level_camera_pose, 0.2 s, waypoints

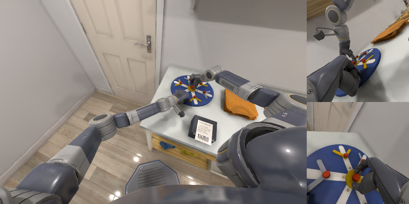R 297 549 557, 0 100 -1, -10 1 99, 27, tips 15 26 125, 24 68 125, 7 68 125, -10 41 64, -22 40 57. L 220 564 440, 42 84 35, -64 54 -54, 0, tips 21 -44 80, 17 -51 125, 6 -43 74, -10 -40 66, -22 -38 60. Base. Head -12 53. Camera 584, 0 80 60, 100 0 0
R574637389500600499490501599027t500500500i500500500m500500500r500500500l500500500 L555641360542584535436554446000t500500500i500500500m500500500r500500500l500500500 B500500500 E500500

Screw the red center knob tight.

R574637389500600499462501592027 L555642360541584535436554446000i500499500r500499500l500500501
